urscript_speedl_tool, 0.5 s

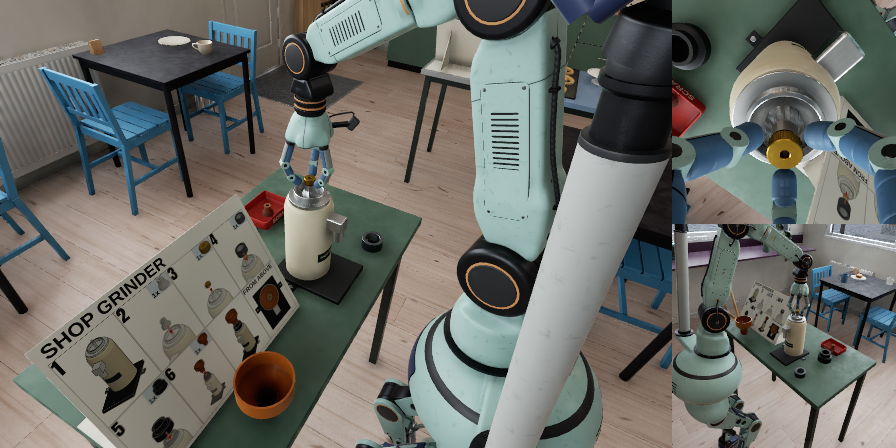R -29 466 706, 1 100 1, -21 1 -98, 32, tips 0 -24 146, 21 12 146, -21 12 147. Base. Camera 742, 4 64 77, 100 -6 0

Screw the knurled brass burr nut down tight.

speedl(in_tool([0.000, 0.001, 0.000, -0.01, 0.00, -0.30]), a=5)
rq_move(215)
set_thumb([0.000, 0.008, 0.000])
set_index([-0.007, -0.004, 0.000])
set_middle([0.007, -0.005, 0.000])
set_base([0.000, 0.000, 0.000])
